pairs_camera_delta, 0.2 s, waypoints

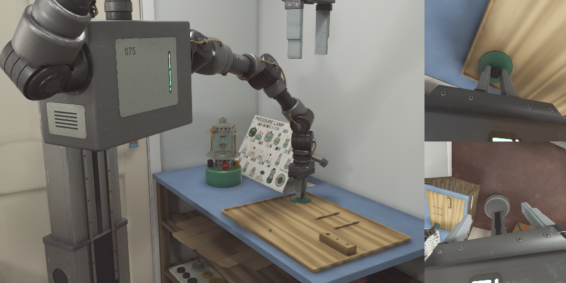R 159 -151 770, 2 97 23, -53 21 -82, 110. L 335 196 1775, 1 97 23, -70 17 -70, 21. Base. Camera 639, -2 -97 -23

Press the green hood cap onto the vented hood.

R: position x=+0 y=+0 z=+0 | L: position x=+0 y=+0 z=+1 rotation rx=-0.1 ry=+0.0 rz=-0.1 grip=-21 | base forward=+0 left=+0 turn_left=+0.0
